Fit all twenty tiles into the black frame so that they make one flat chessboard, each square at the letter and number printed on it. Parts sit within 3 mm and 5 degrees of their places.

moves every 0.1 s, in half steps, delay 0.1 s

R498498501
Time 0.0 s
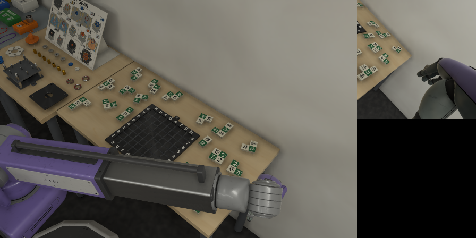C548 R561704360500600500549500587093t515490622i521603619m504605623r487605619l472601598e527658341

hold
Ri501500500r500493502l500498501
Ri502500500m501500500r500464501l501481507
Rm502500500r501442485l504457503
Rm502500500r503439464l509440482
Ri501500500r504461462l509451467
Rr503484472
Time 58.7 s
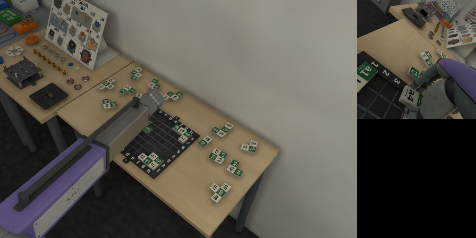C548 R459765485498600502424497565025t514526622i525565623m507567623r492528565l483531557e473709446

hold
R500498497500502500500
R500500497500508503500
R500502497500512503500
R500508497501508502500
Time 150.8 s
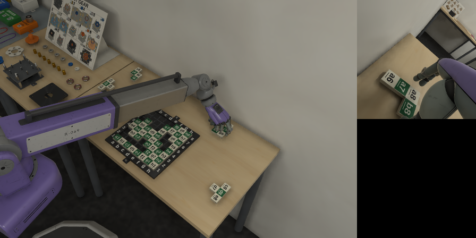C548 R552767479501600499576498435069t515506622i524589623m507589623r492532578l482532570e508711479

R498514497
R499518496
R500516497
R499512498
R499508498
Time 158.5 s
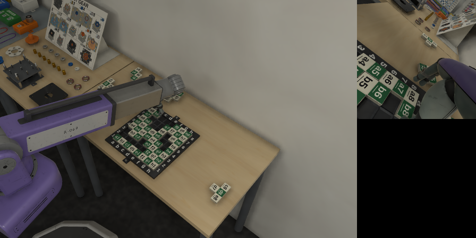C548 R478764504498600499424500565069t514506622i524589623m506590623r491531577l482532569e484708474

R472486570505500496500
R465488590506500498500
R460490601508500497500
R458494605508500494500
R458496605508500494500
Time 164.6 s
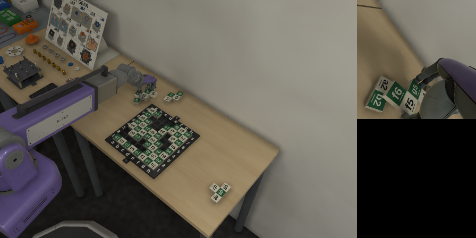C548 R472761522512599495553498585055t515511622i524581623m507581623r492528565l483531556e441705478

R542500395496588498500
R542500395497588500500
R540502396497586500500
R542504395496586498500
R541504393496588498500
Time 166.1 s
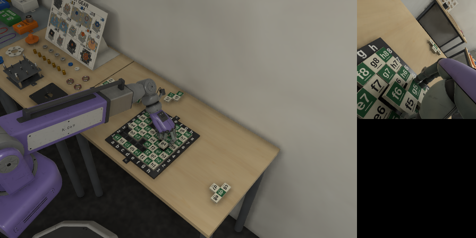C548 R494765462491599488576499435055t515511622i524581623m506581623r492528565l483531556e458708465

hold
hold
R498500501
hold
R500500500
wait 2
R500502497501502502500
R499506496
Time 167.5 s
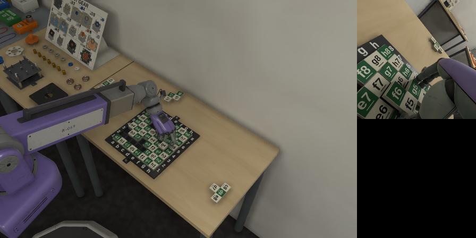C548 R494767461490599488576500435055t515511622i524581623m506581623r492528565l483531556e459709465

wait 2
R502500499t500507499i500497500m500496499r500500499
R503502500t499500500i500499500m500499500r500499500l499500500
Rt500499500i500501500m500501500r499500500l500500499
R500502500r500500499l501500500
Rt501499500i500501500m500501500r500501500l501500500
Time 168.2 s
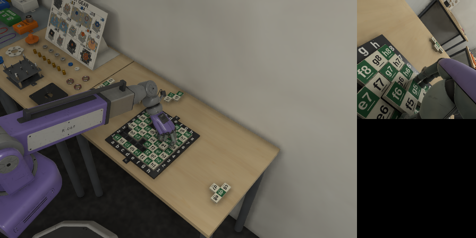C548 R494767462490599488576500435057t514510622i524582623m507583623r492528565l483531556e459710465

Rt501498500i500501500m500501500
R499498498t501494500i500505500m500505500r500500501l500500501
R499494498t501492500i500507500m500507500r500500503l500499505
R500488500t501495500m500505500l499501507
R502484499t500500499i500502500r499502509l499501510
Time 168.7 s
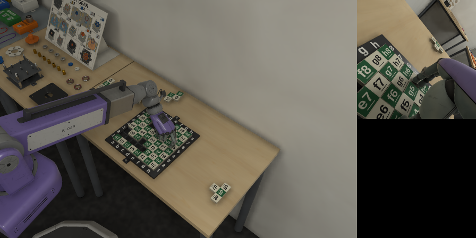C548 R494767462490599488576500435067t515505622i524588623m507587623r492528566l483531557e459709465

R507484490t500502500l500501508
R518486477l500501505
R536488458503500498500r500501503l500501502
R553488441504500495500t500501500r500501503l500501502
R569488425504500495500l500501504
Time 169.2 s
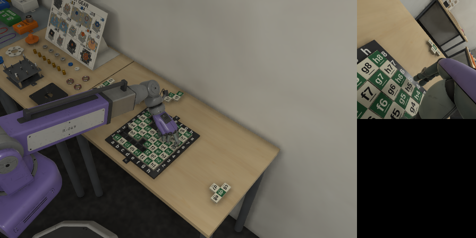C548 R498763457490599489576500435070t515505622i524590623m507589623r491531576l482532567e462706461

R575490416504500495500
R578494411505502494500l500500502
R580498409504502492500
R581500411504500492500
R581504411504500492500
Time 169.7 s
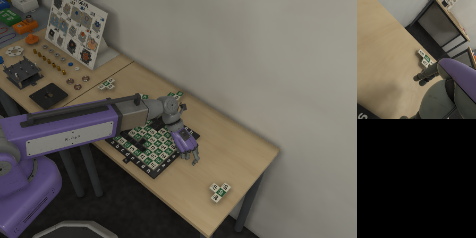C548 R517762436494600494575500434069t515506622i524590623m507589623r491531578l482532570e476705442

R581508411504502492500
R579510412502502493500
R571512421502500493500
R559514432502500493500
R542512452
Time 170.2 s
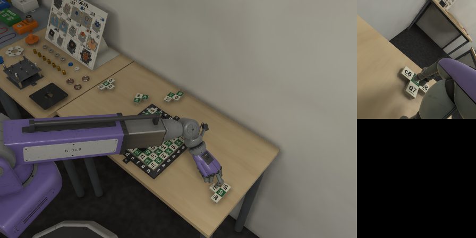C548 R538764413499600498575499433069t515506622i524590623m507589623r491531578l482532570e493707422

R524510472500500497500
R511506487
hold
hold
hold
hold
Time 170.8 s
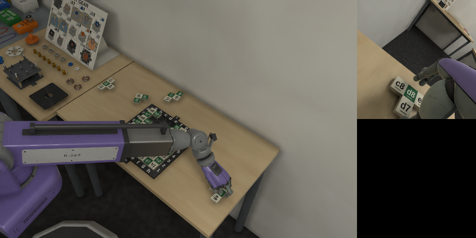C548 R545766406501600499575498433069t515506622i524590623m507589623r491531578l482532570e498710416

hold
R498498501
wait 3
R500508500
R500516497502500499500
R500518497
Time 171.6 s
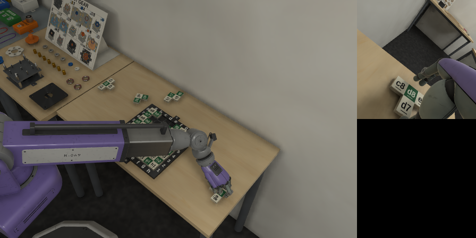C548 R545768406501600499575498433069t515506622i524590623m507589623r491531578l482532570e498711416

R499518498
R500514500
R500508500
hold
hold
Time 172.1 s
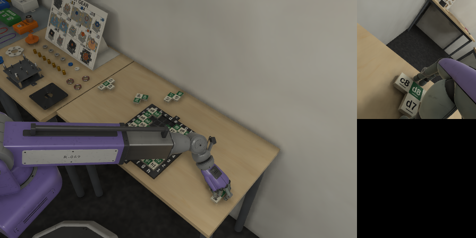C548 R545772406502600499575498433069t515506622i524590623m507589623r491531578l482532570e498714416

hold
Rt500503500i500498500m500497500
Rt500505500i500496500m500495500
Ri500495500
Ri500495500m500495500
Rt500502500i500494500m500495500
Ri500494500m500495500
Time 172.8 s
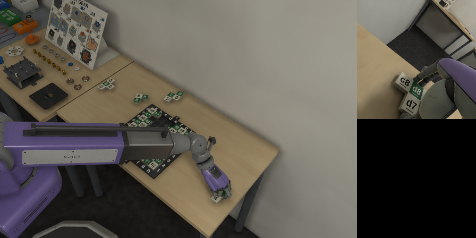C548 R545771406502600499575498433059t515510622i524584623m507584623r491531578l482532570e498714416

Rt500499500i500499500m500499500
Rt500505499i500499500m500498499r500500498l501500500
Rt500510499i500497500m500496499r500499496l501500497
Rt500513499i499494500m500494499l502499496
R500496500t500511499r500499496
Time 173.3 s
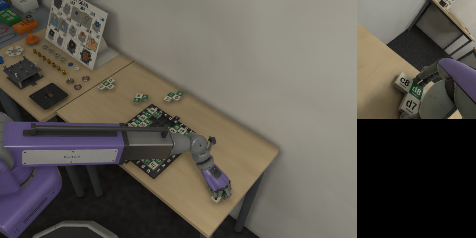C548 R545771406502600499575498433056t515512622i524582623m507582623r491531577l482532569e498714416

R499488498t501512499i499491500m499491499r500499496l502499496
R497480500r500499496l501499496
R498472501t501513498r500499496l501499496
R495472506500498500500i500493500m500493499r500499496l501500496
R489476515500492500500r500499496l501500497
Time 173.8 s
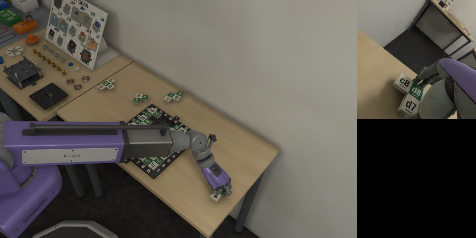C548 R544767407502600499575498434055t515511622i524581623m506581623r492529571l483530562e497710416

R476480538500480500500t500513498r500499496l501500497
R460482564500466500500r500499496l500500498
R444484586500452500500
R433486601500444500500r500500496l500501499
R427490610500438500500
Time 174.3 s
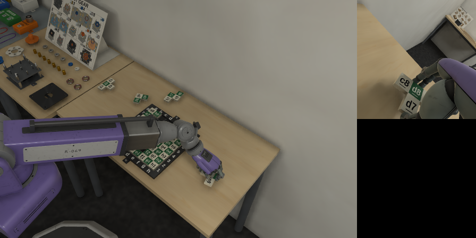C548 R535763422502600499590498457055t515512622i524581623m506581623r492528567l483530558e487707421

R427492613503436500500
R428494612503438500500
R428496612503438500500r500501497
R427500613501436502500
R428502612502436503500
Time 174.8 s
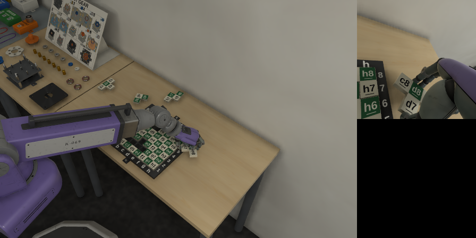C548 R516761451502600500599498513055t515512622i524581623m506581623r492529564l483531557e468704431

R427504613502436503500
R428506615503436500500
R432508607503440500500
R441510593504448502500
R454510573502460503500
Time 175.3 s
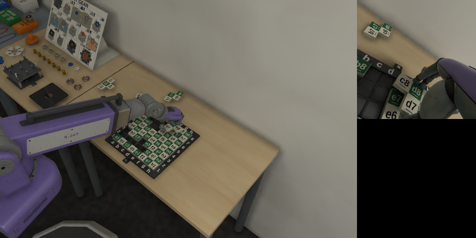C548 R496763483502600500575498567055t515512622i524581623m506581623r492529564l483531557e459706446

R471510548502474503500
R483506525504486502500
R493502508503494500500
hold
hold
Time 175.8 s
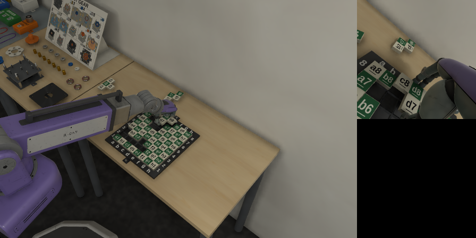C548 R492765490501600502565498576055t515512622i524581623m506581623r492529564l483531557e458707449

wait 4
R500506497500500503500
R501514494501498504500
R502518496500498503500
R500518497
R499514498
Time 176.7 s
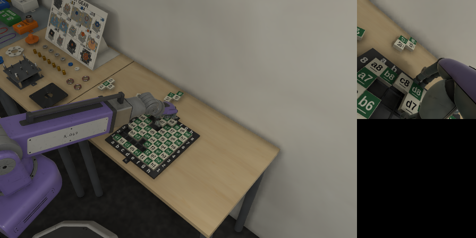C548 R492767489499600502565499576055t515512622i524581623m506581623r492529564l483531557e459709449

R500508500
R500502500
hold
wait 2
R500500500t500506499i499496500m500496499r500500499l501500500
R500502500t500501500i500501500m500501500r500500499l500500499
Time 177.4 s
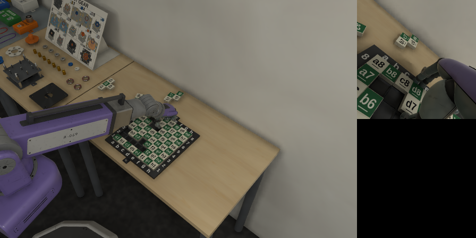C548 R492770489499600502565500576055t515512622i524581623m506581623r492529564l483531557e460711449

Rt500499500r499500500l500500501
R500502500t500499500r499500500l500500501
Rt500499500i500501500m500501500r500500501
Rt500499500m500502500r501500500
R499498498t500495499i500505500m500507500
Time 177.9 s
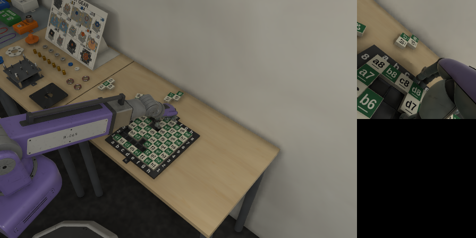C548 R492770489499600502565499576058t515509623i524583623m506582623r492529565l483531557e459712449

R499494498t500494499i500506500m500511500r499501505l500500506
R500488500t500497500m500508500r499501506l500500505
R500482500m500502500l500501509
R500478500t500502500r500500506l500500504
R500478500r500500505l500500506
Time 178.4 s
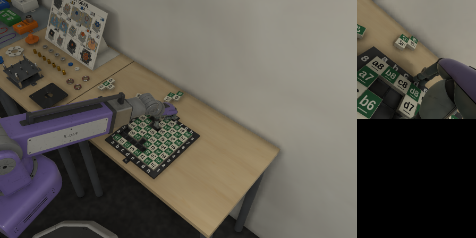C548 R492768489499600501565500576071t515504622i524589623m506591623r492530570l482531562e459710449

R493482508500498500500m500499500r499500504l500500505
R483486517500494500500r499501503l500501505
R467486539500486500500l500501502
R449486559502478499500r500501501l500501502
R437490576502474499500
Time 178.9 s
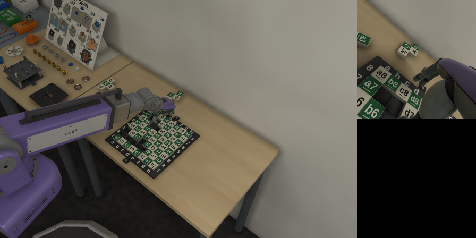C548 R488763494499600501561500579069t515506622i524589623m506590623r491531577l482531569e457706452

R430496584502470499500
R426502589500468500500
R426508589502468499500
R433512581502472499500
R444514566503476500500
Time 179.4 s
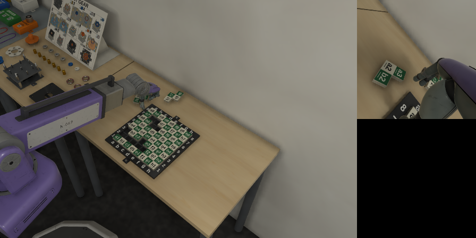C548 R468763518501600501535499594069t515506622i524589623m506590623r491531578l482532570e447707472

R460514547501482502500
R476512528501490502500
R490506510501496502500
R497502502
hold
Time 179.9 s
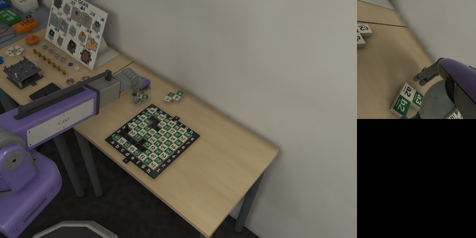C548 R461766527500600501525499597069t515506622i524589623m506590623r491531578l482532570e444709478

hold
R500506497502498499500
R500514497
R502518499
R502518499
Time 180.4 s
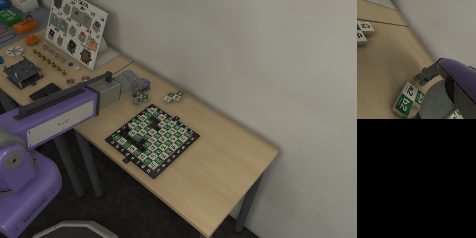C548 R461769527501600502524498597069t515506622i524589623m506590623r491531578l482532570e444711478

R500514497
R499508498
hold
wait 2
Rt500503500i500498500m500497500
Rt500505500i500497500m500495500
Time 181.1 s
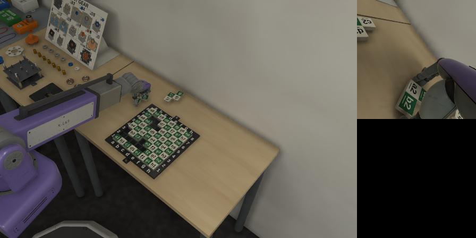C548 R461771527501600502524498597068t515506622i524588623m506589623r491531578l482532570e445714478

Ri500496500m500495500
Ri500495500m500495500
Rt499502500i500495500m500495500
Ri500495500m500495500
Rt500498500i500499500m500498500
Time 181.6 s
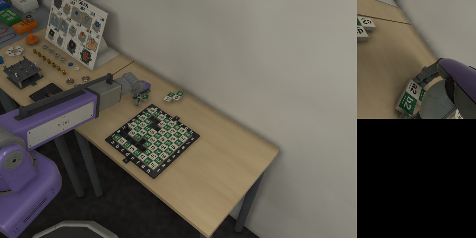C548 R461771527501600502524498597057t515510622i524582623m506582623r491531578l482532570e445714478

Rt501504500i500499500r500500499
Rt501510499i499497500m500497499r500499496l501500498
Rt501513499i499494500m500495499l502499496
R500496497m500494499r500499496
R500488497t500512499i500491500m500492499r500499496l502500496
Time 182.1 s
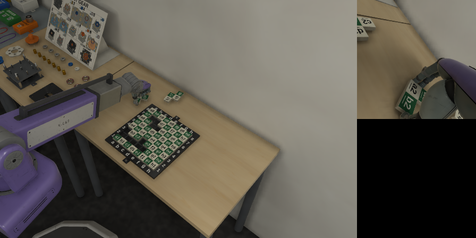C548 R461771527501600502524498597056t516512622i523582623m506582623r491531575l483531567e445714478

R502478499r500499496l501499496
R502474499t500513498i500492500r500499496l501499496
R499472491500496500500i499493500r500499496l501499496
R496472478500490500500r500499496
R493476453500476500500r500499496l501500498
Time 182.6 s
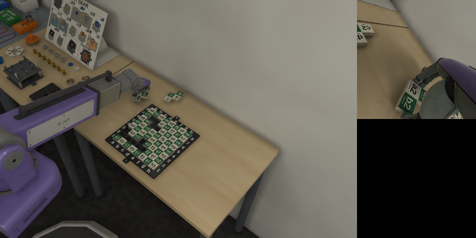C548 R461766526501600502522498598055t515512622i524581623m506581623r492529570l484530561e445710478

R489480424500458500500r500499496l500501498
R483482396500442500500
R481486375501430502500r500500496l500501499
R478494368500426503500
R478500365498424501500
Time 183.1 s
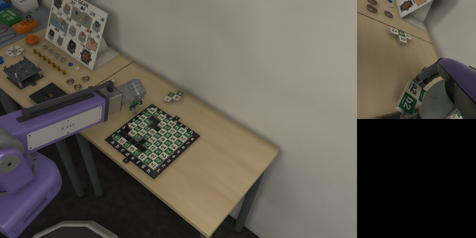C548 R456761498500600503468497595055t515512622i524581623m506581623r492528566l483531557e451705454

R479506374498428501500
R483512386497434502500
R487514411497448502500r500500497
R492514442497466502500
R495510469496482501500
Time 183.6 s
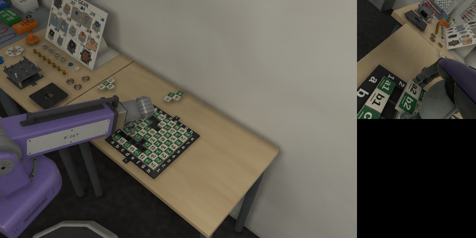C548 R452764474499600503428497569055t515512622i524581623m506581623r492528565l483531557e456706442

hold
R499500496
hold
hold
R502508499498498501500
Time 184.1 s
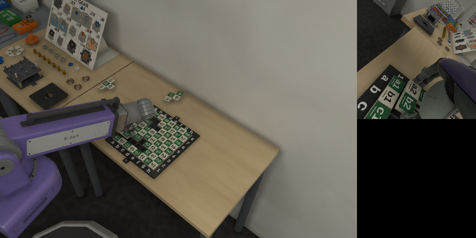C548 R451765471499600501424498565055t515512622i524581623m506581623r492528565l483531557e457707440

R502516499498498504500
R500518500
R500516500500500500500
R499514498
R499508498
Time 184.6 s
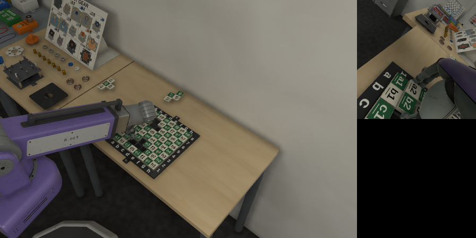C548 R451769471497600500424498564055t515512622i524581623m506581623r492528565l483531557e458710441

R500504500
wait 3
Rt500506499i500496500m500496499r500500499l501500500
R502500499t500499500i500499500m500499500r500500499l500500499
R502502499500502500500i500501500m500501500r499500500l500500501
Rt500499500r499500500l500500501
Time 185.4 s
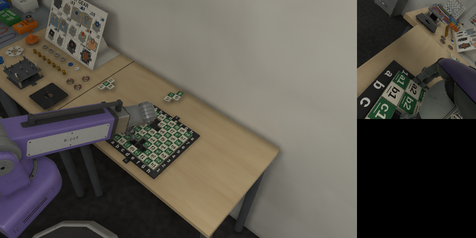C548 R451770471497600501424497565057t515510622i524582623m507582623r492528564l483531556e458712441

Ri500501500m500501500r500500501
Rt500499500i500502500m500502500r501500500
R500498500t500495500i500505500m500506500
R500492500t500495499i500505500m500508500r500500503l500500502
R499486498t500497500r499502508l500501509
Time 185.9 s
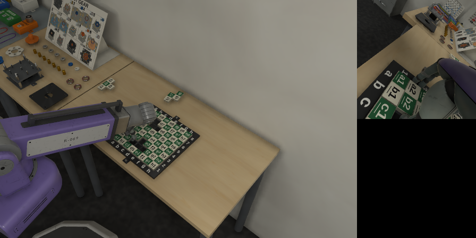C548 R452770471497600501424497565064t515507622i524586623m507586623r493528565l483531557e458712441

R499482498t500500499m500502500r499502508l500500506
R499480498t500501500m500499500r499501505l499501509
R501480502t500501500r500501503
R508482507r500501503l500501506
R517486520500498500500r500501503
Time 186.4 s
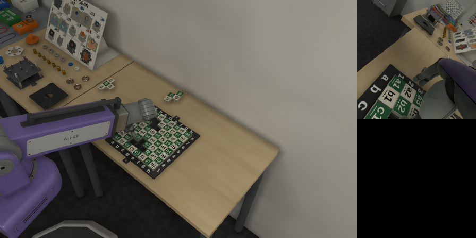C548 R452765471497600500424498565068t515506622i524588623m507589623r492530575l482531567e458708441

R531488539500496500500
R547488560500496500500
R558490576503494500500l500501501
R565492586503494500500
R569494588502494499500
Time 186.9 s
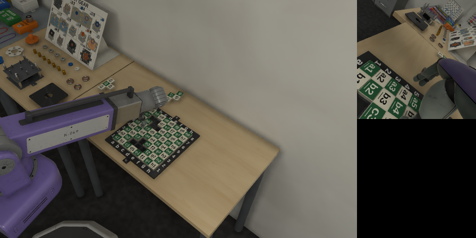C548 R463762486497600501421497562068t515506622i524588623m507589623r492531578l482532570e468706453

R569496588502494499500
R568500589502494499500
R568504589502494499500
R569508591502494499500
R565510586503494500500
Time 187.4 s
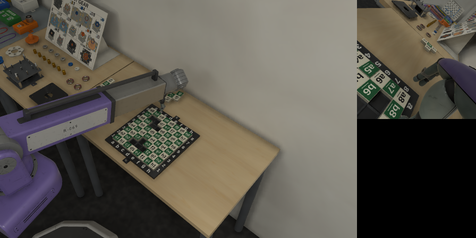C548 R481762510497600500418497557068t515506622i524588623m507589623r492531578l482532570e488707478

R561510580
R552512564503496498500
R535512544
R521508525502498499500
R509504509
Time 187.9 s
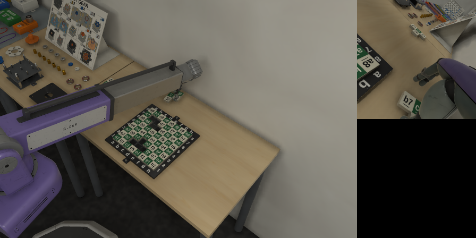C548 R495766527497600501416497554068t515506622i524588623m507589623r492531578l482532570e503711497

hold
R499498498
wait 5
R499496498
hold
hold
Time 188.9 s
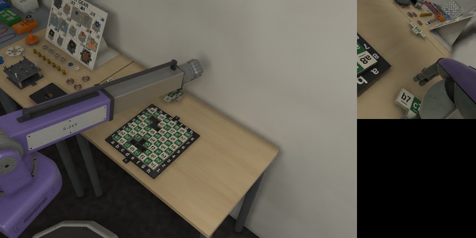C548 R495766528497600502416497554068t515506622i524588623m507589623r492531578l482532570e504711499

hold
R498506497t500504500i500499500m500496500
R498516497t500507500i500496500m500493500
R499520498t500510500i500492500m500490500
R499518498t500510500i500490500m500489500
R499514498i500490500m500495500
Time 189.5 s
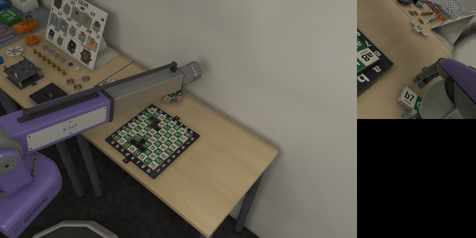C548 R495770528497600502416497554053t515514622i524582623m507581623r492531578l482532570e504714498

R499508498t500505500i500496500m500496500
Rt500501500m500499500
Rt500498499i500497499m500495499r500500499l501500500
Rt500503499i499493500m500494499r500499496l501499497
Rt501509498i499492499m500493498l502499496
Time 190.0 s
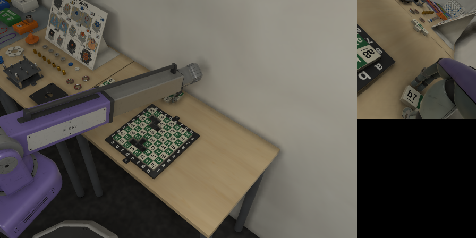C548 R495771528497600502416497554040t515519622i524574623m507573622r492531578l482532570e504716499

Rt500500501i500501500m500500501r500500501l500500501
Rt500500501i501500500m500499501l500501503
Rt499501501i501498500m500498501
Rt500505500i500497500m500495500
Rt500506500i500497500m500495500
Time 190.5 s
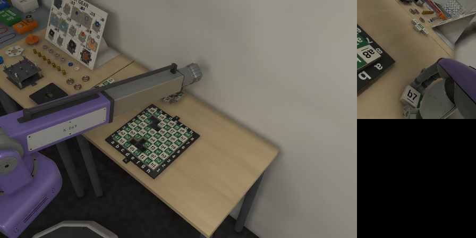C548 R495771528497600502416497554029t515524622i524569623m507568623r492531578l482532570e504716499

Rt500505500i500497500m500495500
Rt499500500m500501500
Ri500497500
Rt500506498i499500500m500496499r500500499
Rt501512497i499498500m499493498r500499497l501500498
